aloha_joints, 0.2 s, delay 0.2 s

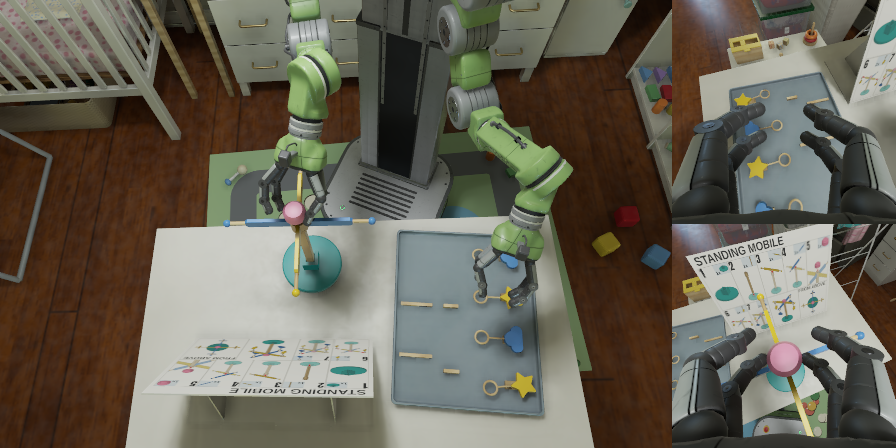R joints -32 -19 77 75 18 -112 146, 558 7 336, 69 6 -72, 9 -100 0, 61, tips 18 -39 147, 18 39 147, -18 28 150, -18 -28 150. L joints 40 -13 35 103 57 -104 95, 513 425 214, 71 6 -71, 9 -100 1, 42, tips 19 29 146, 18 -29 147, -18 -29 146, -18 28 146. Torso joints 783. Base. Camera 871 306 1201, -34 -22 -91, -42 91 -7
[0.696, -0.228, 0.614, 1.801, 0.991, -1.815, 1.656, 0.33, 0.019, 0.029, 0.146, 0.018, -0.029, 0.147, -0.018, -0.029, 0.146, -0.018, 0.028, 0.146, -0.559, -0.338, 1.352, 1.310, 0.319, -1.958, 2.548, 0.49, 0.018, -0.039, 0.147, 0.018, 0.039, 0.147, -0.018, 0.028, 0.150, -0.018, -0.028, 0.150, 0.783, 0.000, 0.000, 0.000]

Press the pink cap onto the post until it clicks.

[0.696, -0.226, 0.613, 1.799, 0.991, -1.814, 1.656, 0.33, 0.019, 0.029, 0.146, 0.018, -0.029, 0.147, -0.018, -0.028, 0.146, -0.018, 0.028, 0.146, -0.563, -0.346, 1.321, 1.323, 0.282, -1.908, 2.535, 0.49, 0.018, -0.039, 0.147, 0.018, 0.039, 0.147, -0.018, 0.017, 0.148, -0.018, -0.017, 0.148, 0.783, 0.000, 0.000, 0.000]
